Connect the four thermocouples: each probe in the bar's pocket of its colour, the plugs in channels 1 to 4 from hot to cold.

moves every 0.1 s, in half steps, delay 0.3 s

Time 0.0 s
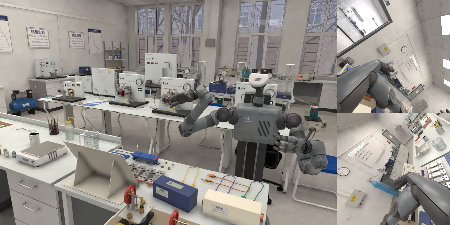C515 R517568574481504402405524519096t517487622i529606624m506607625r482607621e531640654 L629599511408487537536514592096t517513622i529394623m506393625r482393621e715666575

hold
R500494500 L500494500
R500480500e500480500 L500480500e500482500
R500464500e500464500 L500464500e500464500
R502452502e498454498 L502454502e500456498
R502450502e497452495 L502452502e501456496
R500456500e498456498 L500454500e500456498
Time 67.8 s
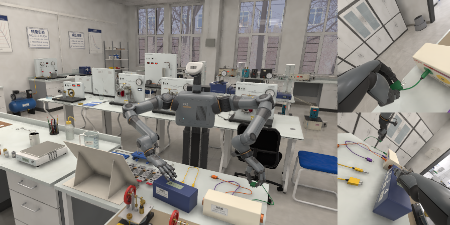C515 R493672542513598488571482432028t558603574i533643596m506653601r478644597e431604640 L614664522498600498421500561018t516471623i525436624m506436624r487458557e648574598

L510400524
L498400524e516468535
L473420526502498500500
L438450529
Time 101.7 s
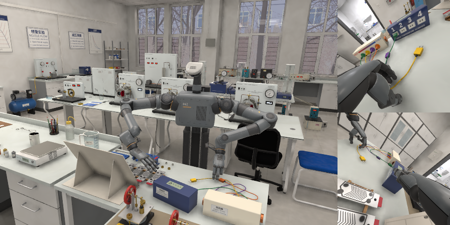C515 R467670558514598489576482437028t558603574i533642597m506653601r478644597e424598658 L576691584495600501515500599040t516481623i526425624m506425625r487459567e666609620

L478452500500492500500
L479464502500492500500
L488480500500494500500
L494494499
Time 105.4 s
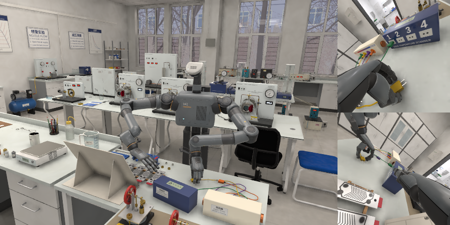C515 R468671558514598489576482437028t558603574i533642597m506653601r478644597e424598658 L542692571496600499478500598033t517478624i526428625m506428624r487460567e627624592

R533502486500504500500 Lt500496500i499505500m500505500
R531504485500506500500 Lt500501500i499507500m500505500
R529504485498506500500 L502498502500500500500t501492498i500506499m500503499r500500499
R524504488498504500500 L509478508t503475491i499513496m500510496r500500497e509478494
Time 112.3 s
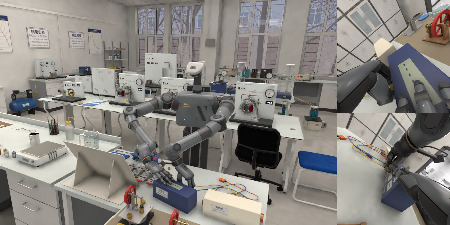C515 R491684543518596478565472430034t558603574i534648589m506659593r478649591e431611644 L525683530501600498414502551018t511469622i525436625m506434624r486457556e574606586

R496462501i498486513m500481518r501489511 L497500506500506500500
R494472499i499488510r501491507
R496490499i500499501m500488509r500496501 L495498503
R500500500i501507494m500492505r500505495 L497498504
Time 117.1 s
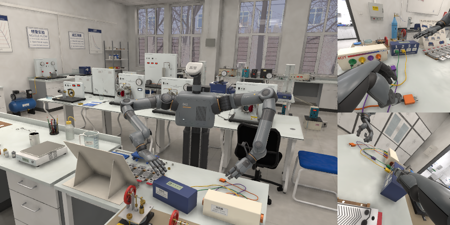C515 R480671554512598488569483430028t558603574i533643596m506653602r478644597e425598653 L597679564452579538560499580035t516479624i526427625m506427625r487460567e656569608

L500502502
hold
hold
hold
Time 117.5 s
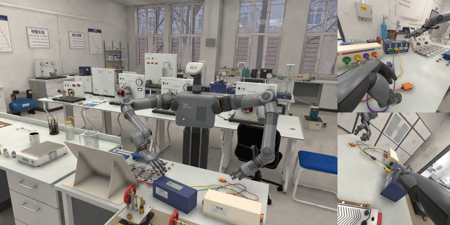C515 R480671554512598488569483430028t558603574i533643596m506653602r478644597e425598653 L602680566453577544569500573035t516479624i526427625m506427625r487460567e655572606

hold
hold
L489502506493500493500
L480504511486500485500
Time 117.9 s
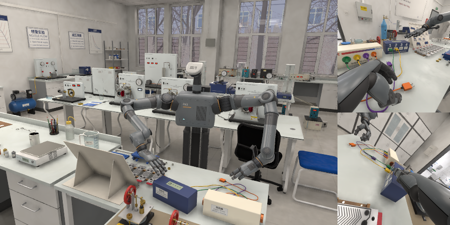C515 R480671554512598488569483430028t558603574i533643596m506653602r478644597e425598653 L602680566453577544568500573035t516479624i526427625m506427625r487460567e654572606

L482504507486500485500
L489502502
hold
hold
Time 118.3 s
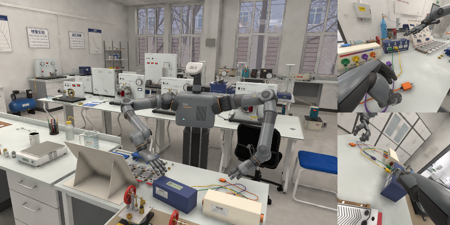C515 R480671554512598488569483430028t558603574i533643596m506653602r478644597e425598653 L600681567459582539569500573035t516479624i526427625m506427625r487460567e655569607

hold
L502500502498500500500
L500500502
hold
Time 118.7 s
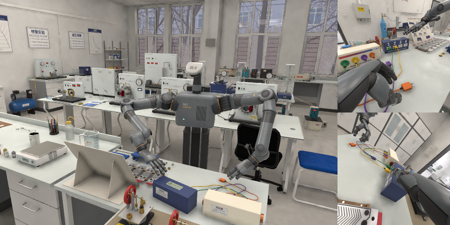C515 R480671554512598488569483430028t558603574i533643596m506653602r478644597e425598653 L599681567460584537569500573035t516479624i526427625m506427625r487460567e654568607

L498500500
L485502493488498498500
L470502488476496496500
L463502489471492493500
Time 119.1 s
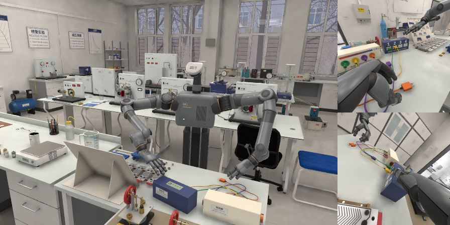C515 R480671554512598488569483430028t558603574i533643596m506653602r478644597e425598653 L599681567460584536569501573035t516479624i526427625m506427625r487460567e654568607

L463502493470492488500
L465502500473494481500
L472504507478494476500
L478504520483498471500
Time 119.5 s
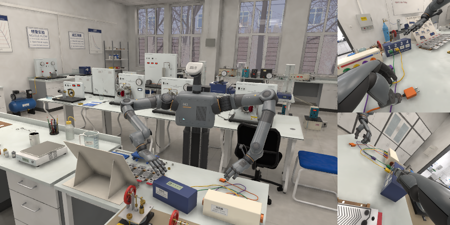C515 R480671554512598488569483430028t558603574i533643596m506653602r478644597e425598653 L591682564464592517566512574035t516479624i526427625m506427625r487460567e657570610

L484506532490502468500e482478487
L489504537495504471500
L494504535500506476500
L498502520501504486500
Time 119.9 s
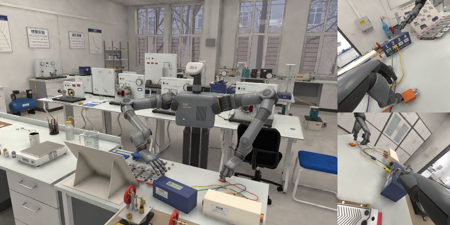C515 R480671554512598488569483430028t558603574i533643596m506653602r478644597e425598653 L587683567482598504566509574035t516479624i526427625m506427625r487460567e657568611

L501500506501502496500
hold
hold
L500518498e509524497
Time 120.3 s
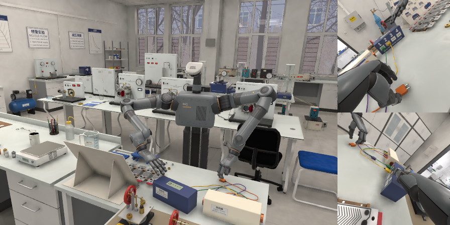C515 R480671554512598488569483430028t558603574i533643596m506653602r478644597e425598653 L587684573497600504569499572035t516479624i526427625m506427625r487460567e653564608

L500536498e517546497
L502538500e515546497
L502528500500500500500e512536500
L500516498
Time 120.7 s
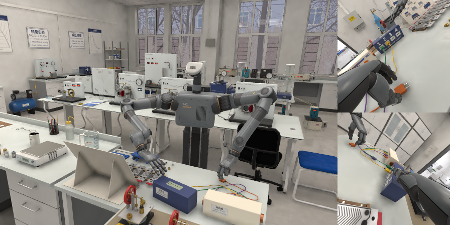C515 R480671554512598488569483430028t558603574i533643596m506653602r478644597e425598653 L587687573497600505569499572035t516479624i526427625m506427625r487460567e653566607

hold
hold
L500500502
hold
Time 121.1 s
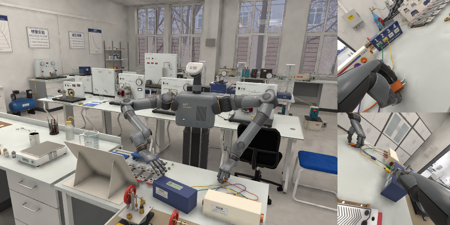C515 R480671554512598488569483430028t558603574i533643596m506653602r478644597e425598653 L587692573497600505570499572035t516479624i526427625m506428625r487460567e656573607

L500502500
L498506500
hold
hold
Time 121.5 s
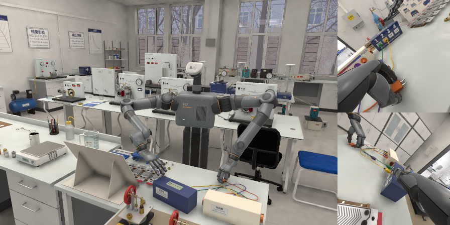C515 R480671554512598488569483430028t558603574i533643596m506653602r478644597e425598653 L587692573497600505570499572035t516479624i526427625m506428625r487460567e656573607

hold
R491502503500498500500 L500504502498500498500t500496500i499505500m500504501e509510506
R482502507500496500500 L500504502496500497500e514514511
R474502510500496500500 L502504502498498498500t500495500i499506500m500504500
R467504512500494500500 Lt500496500i499506500m500505500
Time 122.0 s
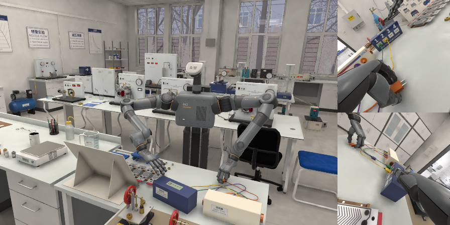C515 R480671554512598488569483430028t558603574i533643596m506653602r478644597e425598653 L587692572497600504570499572035t516479624i526427625m506429624r487460567e656574607

R466504510500494500500 Lt501496500i499506500m500505500
R470506509500496500500 Lt501495500i499506500m500505500
R474504508500496500500 Lt501500500i500501500m500505500
R481502507500496500500 L500500498t501497499i500502499m500500499
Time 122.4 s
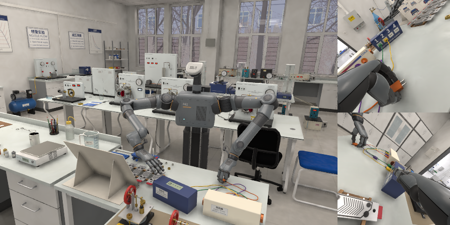C515 R475671556513598488572482432028t558603574i533643596m506653602r478644597e424598656 L587692573498600502569500572026t516475624i525434625m506433624r487460567e658576608

R487502504 L492480499t502481495i499510497m500507497r500500498
L478454496500498500500t504465487i499518493m500514493r500500497
L458442495500484500500t506456479i498523490m500520490
L440444493500470500500t506458480i498523490r500500497
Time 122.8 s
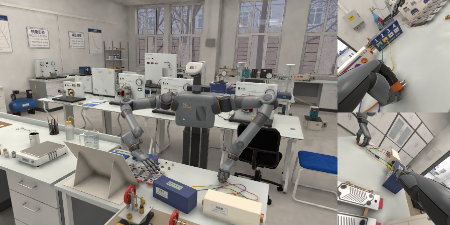C515 R469672558513598488574482435028t558603574i533643596m506653602r478644597e424598658 L586692573498600503569499572022t517476624i525437625m506437624r487460567e657574608

L430460492500458500500i498524490m500520490r500500497
L427474489500450498500
L425480489500448500500r500500497
L424482490500448500500e419518429
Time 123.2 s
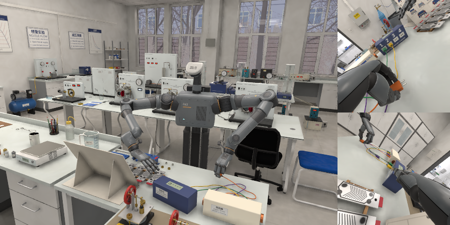C515 R468672558513598488574482435028t558603574i533643596m506653602r478644597e424598658 L578681571498600502560499580018t515472623i525438625m506437624r487460564e656572608

L426482491500446500500e409514431
L427482489500446500500r500499497
L427490489500448500500
L427500489500448498500
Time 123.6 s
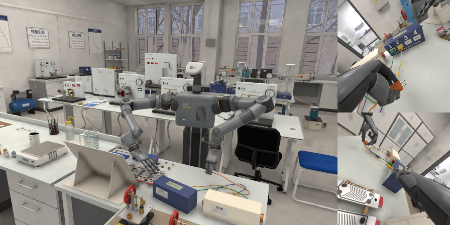C515 R468673558513598488574482435028t558603574i533643596m506653602r478644597e424598658 L562676569497600502525499597018t515472623i525438625m506437624r487460560e643577594

L429508489500448498500
L426514491500448500500t508458480r500498499
L426516491498448500500
L428514491498448500500
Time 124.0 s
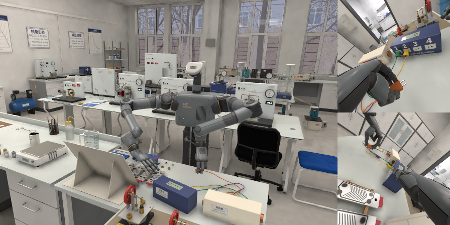C515 R468673558513598488574482435028t558603574i533643596m506653602r478644597e424598658 L545674566497600501484499599018t515472623i525438625m506437624r487459557e621583582

L429514489500450500500
L433514490500454500500
L446512492500462502500
L461508493498472502500
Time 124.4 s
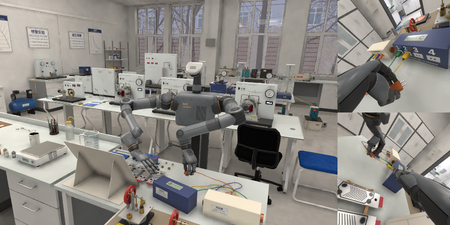C515 R468673558513598488574482435028t558603574i533643596m506653602r478644597e424598658 L529677564498600499446500584018t515472623i525438625m506437624r486457556e598593579

L480504496498484502500
L494500499
hold
L500500500500500500500
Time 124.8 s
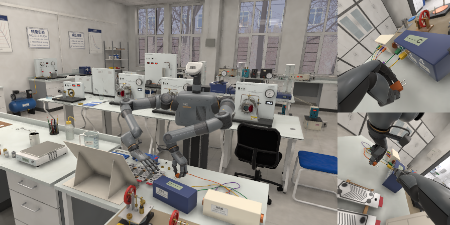C515 R468673558513598488574482435028t558603574i533643596m506653602r478644597e424598658 L517680562498600498424500564018t515472623i525438625m506437624r486457556e581600582

L500500500
hold
L500500498
R505500497 L494502487
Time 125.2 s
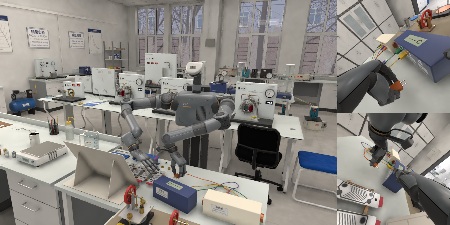C515 R468672558513598488574482435028t558603574i533643596m506653602r478644597e424598658 L516680562498600498422500562018t515472623i525438625m506437624r486457556e580601583

R509502494 L486506475498498500500
R512506490 L481510468496496501500
R515506486 L481510468494494501500
R517506485 L483508471
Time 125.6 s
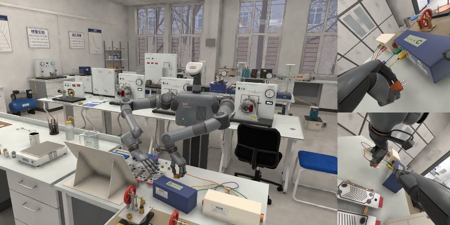C515 R469673557513598488574482435028t558603574i533643596m506653602r478644597e424598657 L515680560498600498422500562018t515472623i525438625m506437624r486457556e578601584

R519506485500502500500 L483506471496496501500
R519508487 L486504477
R517510487 L489502484
R514510488 L490500488
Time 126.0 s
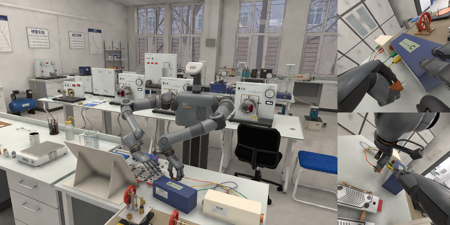C515 R472674555513598488574482435028t558603574i533643596m506653602r478644597e425600655 L511682554498600495420501560018t515472623i525438625m506437624r486457556e573602585

R512510490e504502487 L492498490
R509510494 L494498491
R507508495 L495498493
R505508495 L495500495
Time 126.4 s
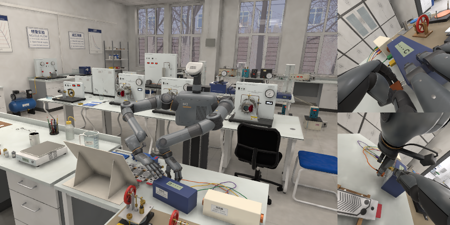C515 R476676552513598488573482434028t558603574i533643596m506653602r478644597e426602651 L508683550498600494419502559018t515472623i525438625m506437624r486457556e569604588

R505506497 L493500493
R502504498 L494500491
L492500490t510458480
L492500490
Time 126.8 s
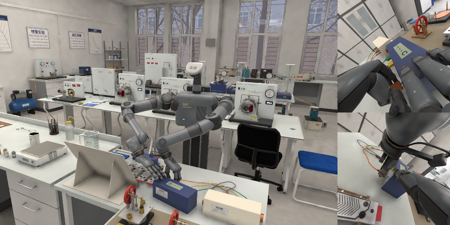C515 R477678551513598488573482434028t558603574i533643596m506653602r478644597e427603649 L508683549498600494419502559018t515472623i525438625m506437624r486457556e568604588

hold
hold
R498502498
hold
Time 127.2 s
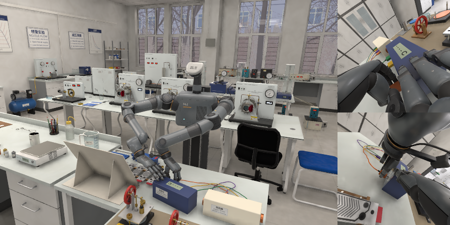C515 R478678551513598488573482434029t558603574i533643596m506653601r478644597e427603649 L507683548498600494419502558018t515472623i525438625m506437624r486457556e567604589

L504500503
L510500510
L510500512
L507500507
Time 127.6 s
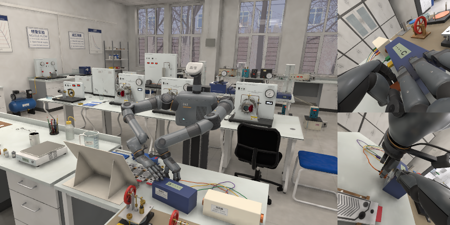C515 R477678550513598488573482434029t558603574i533643596m506653601r478644597e427603649 L507683548498600494419502559018t516472623i525438625m506438624r486457556e567604588

hold
hold
hold
Rm500499501
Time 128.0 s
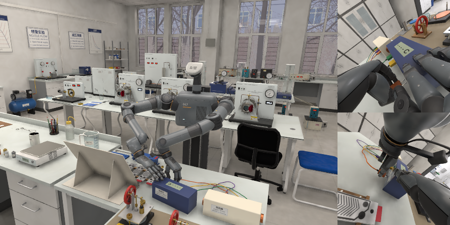C515 R477679550513598488573482434029t558603574i533643596m506653601r478644597e427603649 L508683550497600493419502559018t517472623i525437625m506438624r486457556e569603587

L502498502
hold
hold
L502500500
Rm500499501
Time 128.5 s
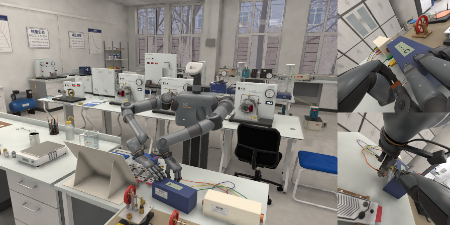C515 R477679550513598488573482434029t558603574i533643596m506653601r478644597e427603649 L508683550498600493419502559018t517472623i525437625m506438624r486457556e570603587

Lt506458479
hold
L496500497500506500500
Rm500499502 L495500495500512500500
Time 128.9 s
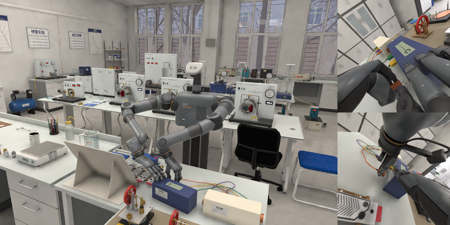C515 R477679550513598488573482434029t558603574i533643596m506653601r478644597e427603649 L509683550498600493419502559018t517473623i525437625m506438624r486457556e570603587

L495500493500510500500
L495500493
Rm500500501 L495500493
Rm500499501 L495498493
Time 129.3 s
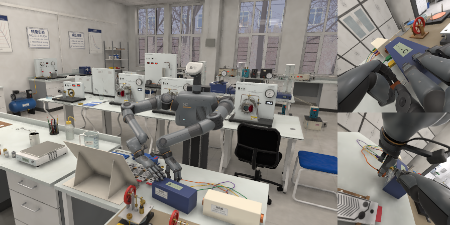C515 R477679550513598488573482434029t558603574i533643596m506653601r478644597e427603649 L508683549497600494422502563018t517472623i525438625m506438624r486457556e570603587

Rm500498503 L495498495
Rm500495505 L497500495
Rm500500499 L497500495
hold
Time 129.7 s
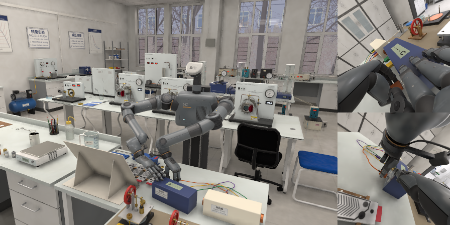C515 R477678550513598488573482434028t558603574i533643596m506652603r478644597e427603649 L507683548497600494423502564018t516472623i525438625m506438624r486457556e569603588

hold
hold
R497526504
R493552507
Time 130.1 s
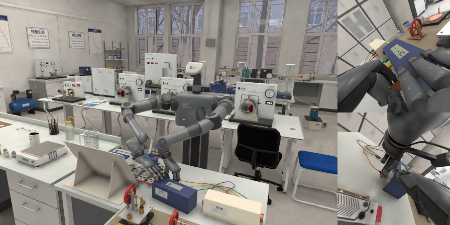C515 R477679550513598488573482434029t558603574i533643596m506653601r478644597e427603649 L506683547497600494423502564018t516472623i525438625m506438624r486457556e568603588

R492566513m500498502 L495500495500496500500
R493576515i499496505m500494507r500498503 L490502488500492500500
R495568517i499495507m500491512r501494508 L489502484
R497556518i499493510m500488516 L487502481500498500500
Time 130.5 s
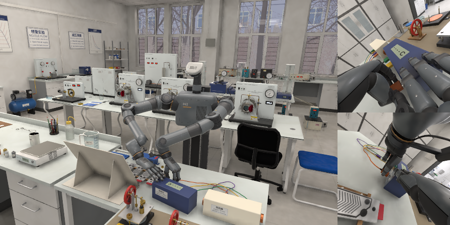C515 R477683550515597483573477435035t558603574i534649589m506660592r478649590e427607650 L506682547497600493422502563018t516472623i525437625m506438624r486457556e567603588

R499550518m500486519r501491513 L486502477
R500548520i499491514m500485521r502487517 L486502477
R500548520i498489515m500483522r502486518 L484500477
R500548520i498488516m500481523r502484519 L480500474
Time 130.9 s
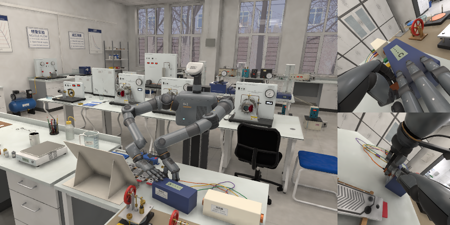C515 R477686551518596479571473435038t558603574i535652583m506663587r477653585e427610652 L505683545498600494420502560018t515472623i525438625m506437624r486457556e564604590

R500552522i498486517m500483521r502484519 L482500474
R498550522t499501500i498484519m500483520r502484519
R497534516i498483519m500483520r502484518e504484478 L492500486t509458480i498523490
R499512508t500500499i498481520m500481521r502484518 L497500491500504500500
